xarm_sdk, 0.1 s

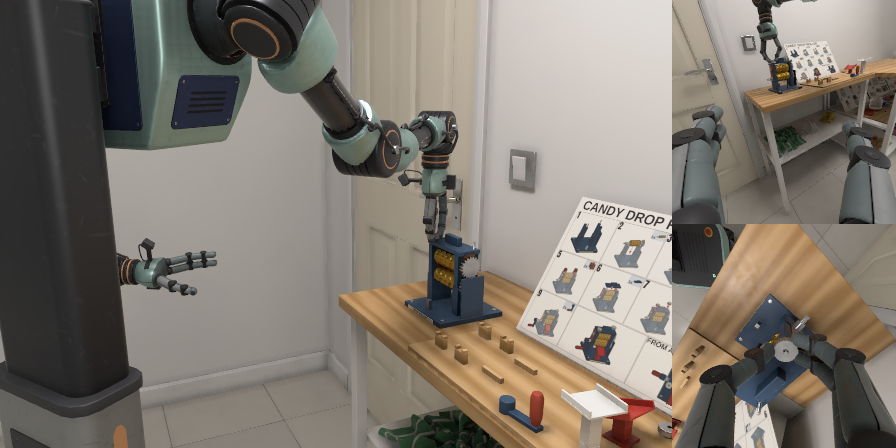R 644 -226 1020, 0 0 -100, 99 14 0, 18, tips 0 -18 145, 12 16 146, -12 18 146. L 373 227 931, 44 -90 -2, -88 -43 -19, 126, tips 0 75 145, 12 -74 147, -12 -74 147. Base. Camera -523 -693 1339, 83 51 -23, 52 -85 -2
right.set_servo_cartesian([644.4, -226.3, 1020.0, -179.8, -0.3, 98.3])
right.set_gripper_position(119)
right.move_thumb(0.0, -17.8, 145.2)
right.move_index(11.5, 15.9, 146.1)
right.move_middle(-11.5, 18.0, 145.9)
left.set_servo_cartesian([373.4, 226.5, 930.7, -95.0, -78.8, -149.0])
left.set_gripper_position(850)
left.move_thumb(0.0, 75.1, 145.4)
left.move_index(11.5, -74.1, 146.5)
left.move_middle(-11.5, -74.1, 146.5)
base.move(0.0, 0.0, 0.0)

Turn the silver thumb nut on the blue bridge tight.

right.set_servo_cartesian([645.0, -228.3, 1020.1, -179.7, -0.3, 94.7])
right.set_gripper_position(18)
right.move_thumb(0.0, 1.2, 137.1)
right.move_index(11.5, 3.2, 142.0)
right.move_middle(-11.5, 4.1, 141.0)
left.set_servo_cartesian([373.3, 226.1, 930.9, -95.2, -78.8, -148.8])
base.move(0.0, -0.1, 0.0)
